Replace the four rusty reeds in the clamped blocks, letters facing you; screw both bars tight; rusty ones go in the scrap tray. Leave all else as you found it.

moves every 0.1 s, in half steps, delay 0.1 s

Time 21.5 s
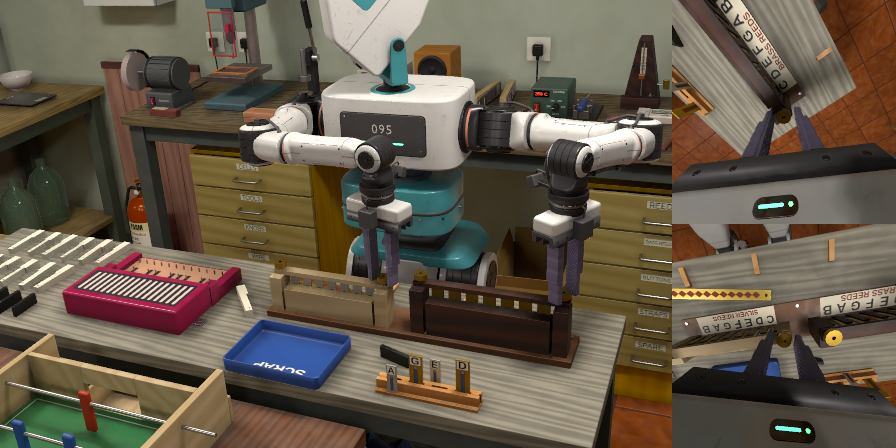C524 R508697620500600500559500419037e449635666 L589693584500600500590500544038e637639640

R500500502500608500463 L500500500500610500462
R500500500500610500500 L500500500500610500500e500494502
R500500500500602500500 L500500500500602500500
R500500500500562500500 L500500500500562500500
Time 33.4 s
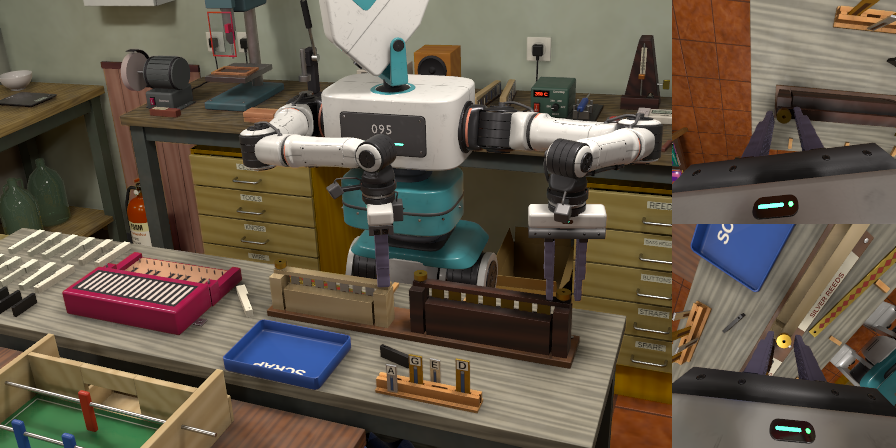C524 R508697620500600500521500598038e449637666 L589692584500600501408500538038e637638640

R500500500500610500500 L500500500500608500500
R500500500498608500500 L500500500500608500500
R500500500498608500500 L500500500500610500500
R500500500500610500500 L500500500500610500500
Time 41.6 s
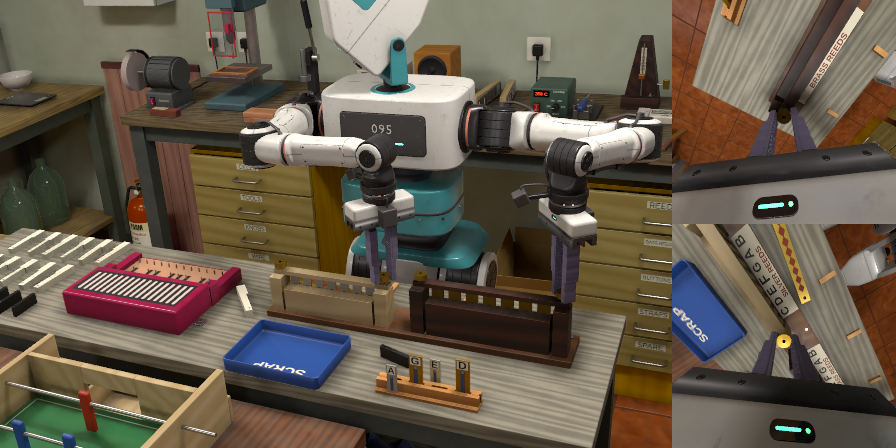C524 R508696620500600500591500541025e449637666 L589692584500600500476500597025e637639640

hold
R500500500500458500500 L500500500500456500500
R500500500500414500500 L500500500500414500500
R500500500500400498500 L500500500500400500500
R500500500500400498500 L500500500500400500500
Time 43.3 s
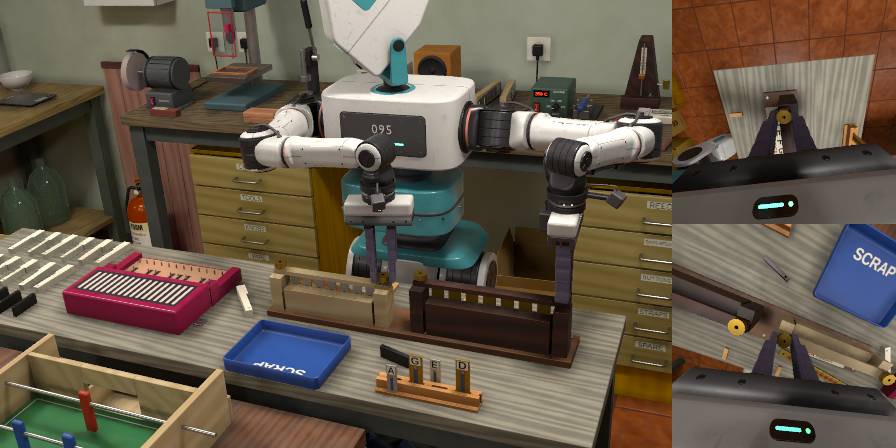C524 R508696620500600500400500499025e449639666 L588692584500600501483501401025e636638640

R500494500500398500500 L500494500498400500500
R500494500500406500500 L500494502498406500500e503494505
R500498500500442500500 L500496502500442500500
R500500500
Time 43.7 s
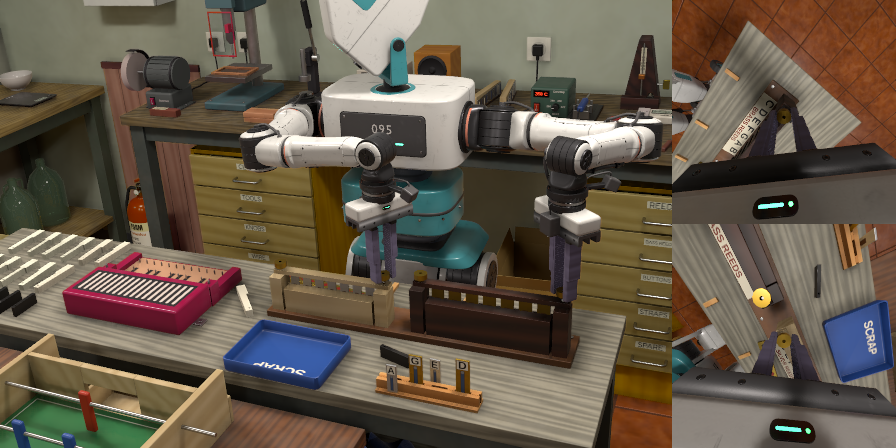C524 R508695620500600500425500434025e449639666 L589691584500600500552500414025e637638640

hold
L500500500500500500500
L500498500
R500490500500508500500 L500488500500508500500
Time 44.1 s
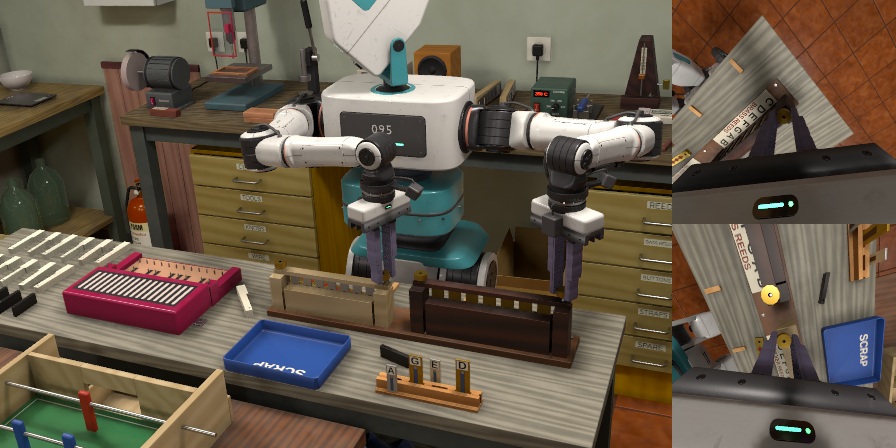C524 R508696620500600500427500432025e449639666 L589691584500600500554500416025e637638640

R500478502500522500500 L501476504500520500500
R501474506500542500500 L503470512500542500500
R504478509500560500500 L507474521500560500500
R507482513500568500500 L511484536500572500500
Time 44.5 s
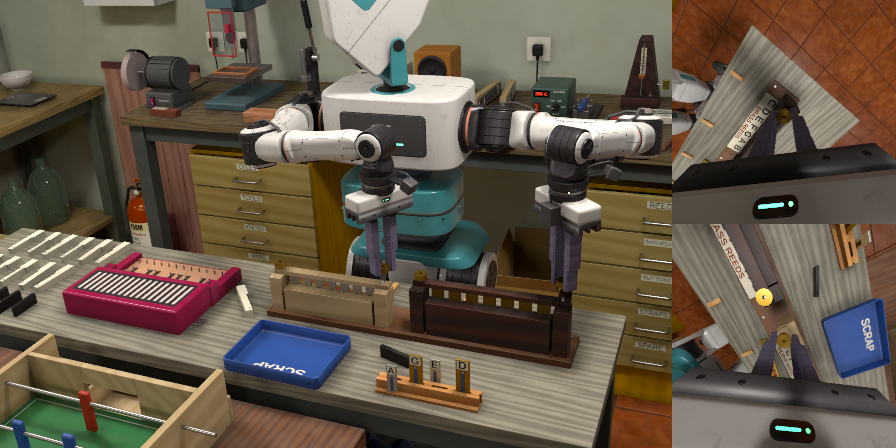C524 R508691621500600500410500457025e449636666 L589685586500600500527500404025e637637641

R511488520500570500500 L515494550500578500500
R515494527500576500500 L517500558500588500500
R519498534500584500500 L516504562502594500500
R521500540502594500500 L510516555501596498500
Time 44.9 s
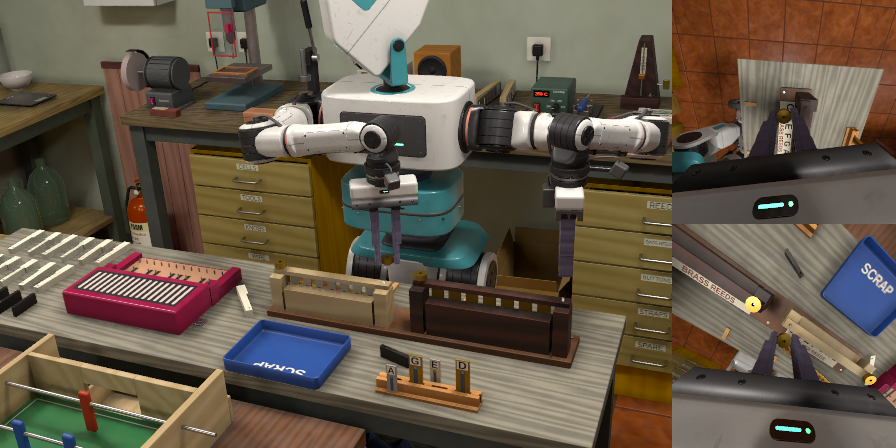C524 R512689627500600500401500514025e449634666 L593685599500600500462500407025e644641649

R521500542502600500500 L503528543501594498500
R520504536500600500500 L493542529502594500500
R521508532500596500500 L485554520502596501500
R519514524501596498500 L479564516500600500500
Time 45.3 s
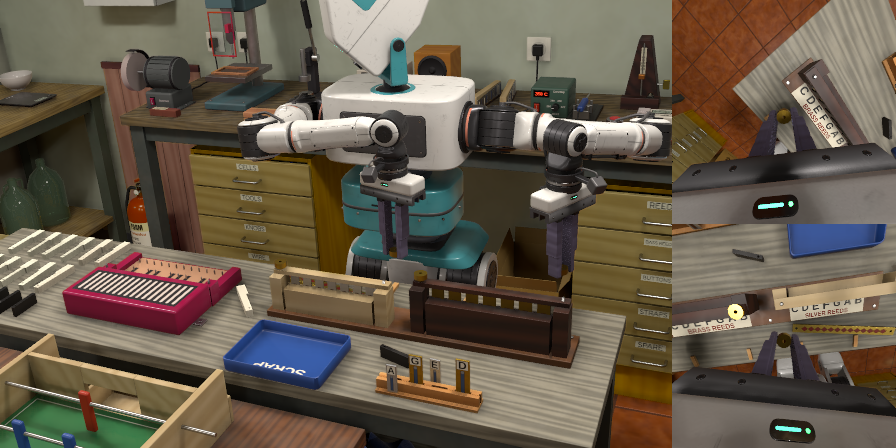C524 R516690635500600500437500578025e449633667 L591694606500600501410501456025e646644654

R517520518501596498500 L478570510500602500500
R514528513500594500500 L476572510500604500500
R512532507500594500500e505512497 L476570510500604502500
R511538501500598500500e505516497 L478570510500596502500
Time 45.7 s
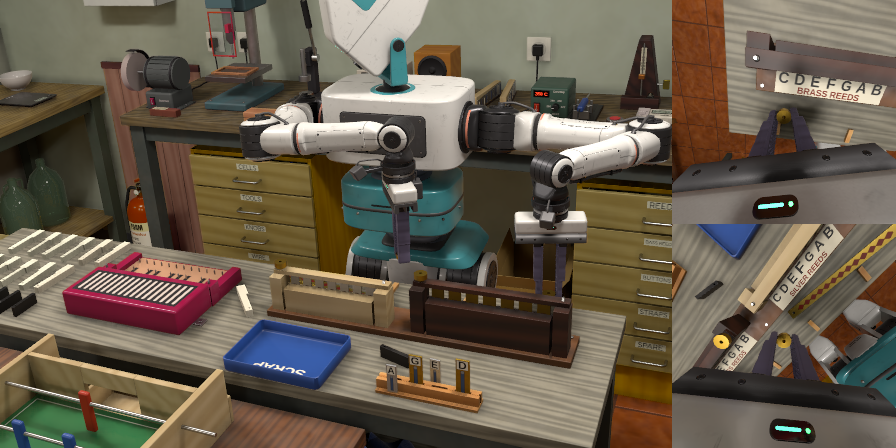C524 R519696638500600500505500600025e450634666 L586710608501600501406500533025e646645653

R510544498500602500500e507516496 L481568507500582502500
R511548495500604500500e509518496 L489554505498548500500
R511548495500606500500 L497538503498516500500
R511548495500606500500 L500518500
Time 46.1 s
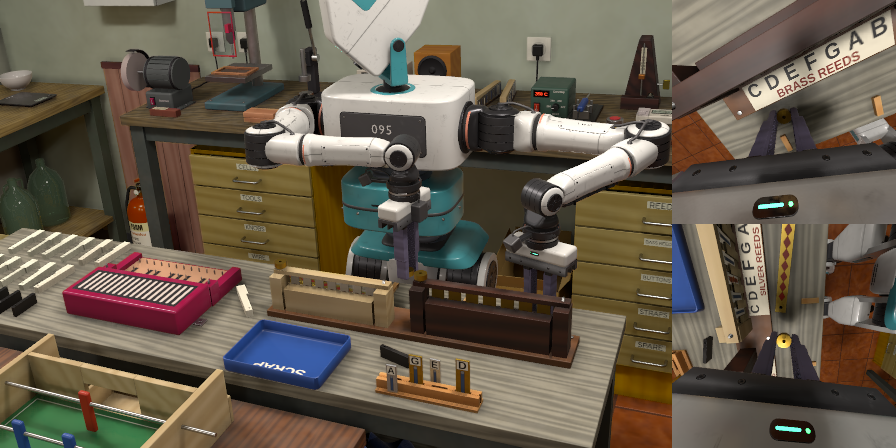C524 R522706637500600501574500567025e452638665 L584722610500600500426500567025e645646652

R511548495500606500500 L500504498
R509552496498600500500 L500500500
R507552496498588500500
R506546499500554498500
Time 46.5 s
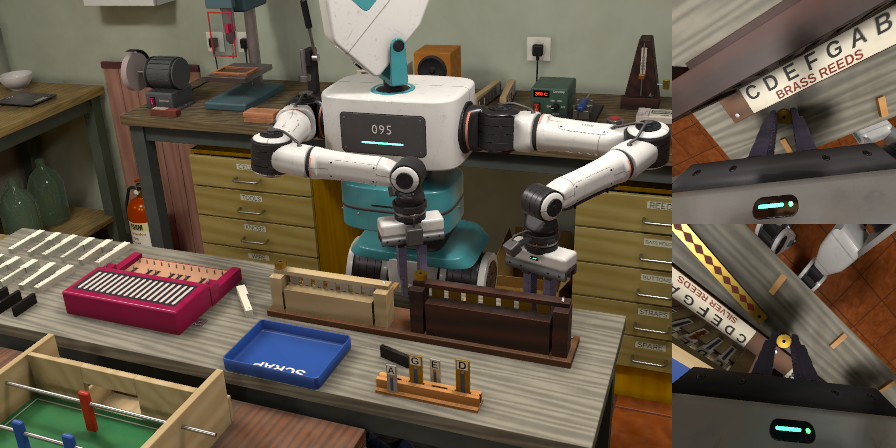C524 R524718636500600500600500498025e455642664 L584723610500600500426500567025e645646652

R502536500
R500520500500504500500
hold
hold
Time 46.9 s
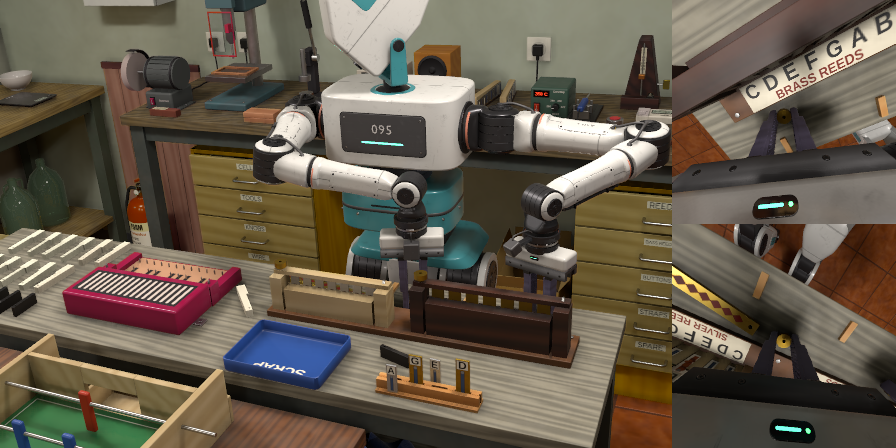C524 R524723636500600500599500489025e455645664 L584723610500600500426500567025e645646652

R500500500500500500516 L500500500500500500516
hold
hold
hold
hold
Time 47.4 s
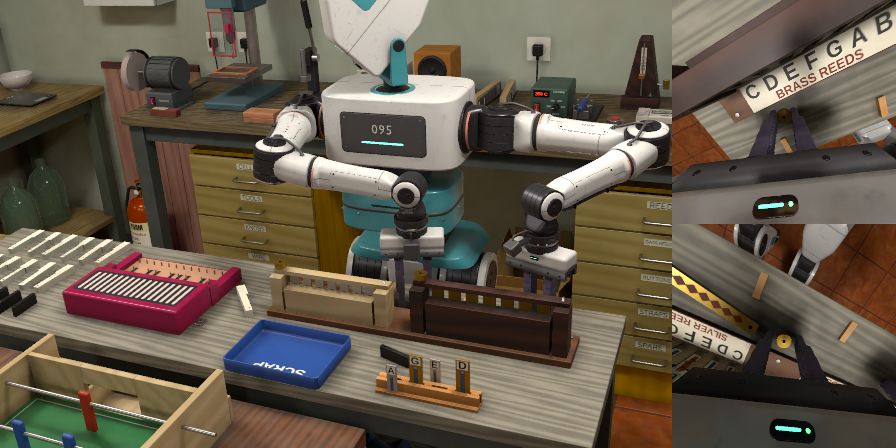C524 R524723636500600500599500489041e455645664 L584723610500600500426500567034e645646652

hold
R500498500 L500496500
R500484500 L500484500
R498470500 L498470500500502500500
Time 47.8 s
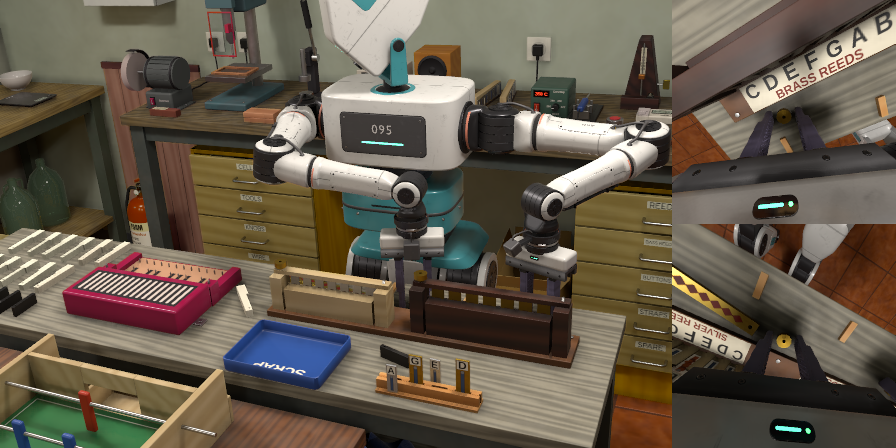C524 R524722636500600500599500489041e455644664 L584722610500600500426500567041e645646652

R489462505500506500500 L489460505500512500500
R478458510500514500500 L476454510500526500500
R455458520500530500500 L454448520500546500500
R435456529500542500500 L435442529500564500500
